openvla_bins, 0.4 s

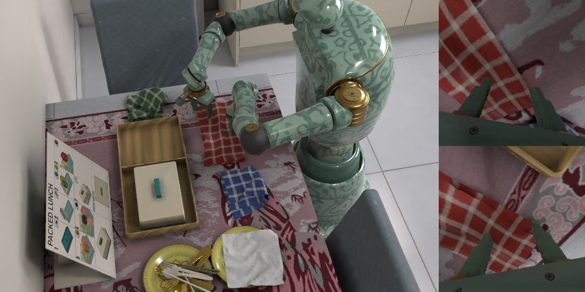R -65 -132 2095, 10 56 82, -80 -45 40, 59. L 76 -41 2023, -5 67 74, 80 47 -37, 59. Base. Camera 1629, -1 -61 -79

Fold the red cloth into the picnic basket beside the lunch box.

130 144 118 138 166 161 124 129 113 142 123 155 172 124 128 128 128
